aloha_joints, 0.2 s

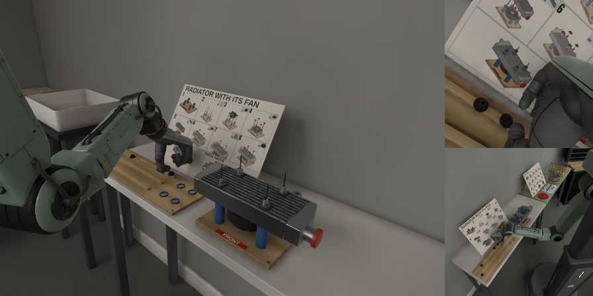R joints -84 10 95 -19 -73 31, 190 553 27, 0 0 -100, 60 80 0, 13, tips 22 34 129, 23 79 130, 8 52 90, -14 48 79. Torso joints 735. Base. Camera 384 -228 445, -5 92 -39, 100 7 4
[-1.459, 0.171, 1.661, -0.331, -1.271, 0.543, 0.11, 0.022, 0.034, 0.129, 0.023, 0.079, 0.130, 0.008, 0.052, 0.090, -0.014, 0.048, 0.079, 0.735, 0.000, 0.000, 0.000]

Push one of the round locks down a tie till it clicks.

[-1.466, 0.172, 1.641, -0.337, -1.255, 0.556, 0.11, 0.022, 0.034, 0.128, 0.023, 0.079, 0.130, 0.008, 0.052, 0.089, -0.014, 0.048, 0.079, 0.735, 0.000, 0.000, 0.000]
